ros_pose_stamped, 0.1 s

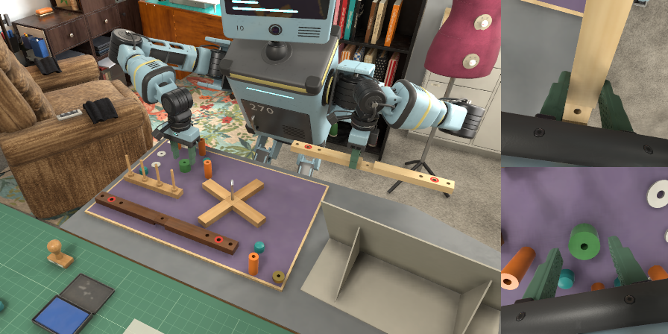R 432 -188 57, 0 0 -100, -9 -100 0, 55. L 313 330 134, 0 0 -100, -100 -1 0, 33. Base. Camera 1235 410 798, -71 -32 -62, -42 91 1
right_pose: {position: {x: 0.4323, y: -0.1880, z: 0.0568}, orientation: {x: 0.999, y: -0.043, z: -0.002, w: 0.000}}
right_gripper: {position: 0.0553}
left_pose: {position: {x: 0.3135, y: 0.3302, z: 0.1344}, orientation: {x: 0.710, y: -0.704, z: -0.002, w: 0.001}}
left_gripper: {position: 0.0335}
base: {forward: 0.0000, left: 0.0000, turn_left: 0.000}

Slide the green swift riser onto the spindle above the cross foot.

right_pose: {position: {x: 0.4324, y: -0.1881, z: 0.0359}, orientation: {x: 0.999, y: -0.042, z: 0.002, w: -0.001}}
left_pose: {position: {x: 0.3136, y: 0.3302, z: 0.1349}, orientation: {x: 0.710, y: -0.704, z: -0.003, w: 0.000}}
left_gripper: {position: 0.0238}
base: {forward: 0.0000, left: -0.0001, turn_left: 0.000}
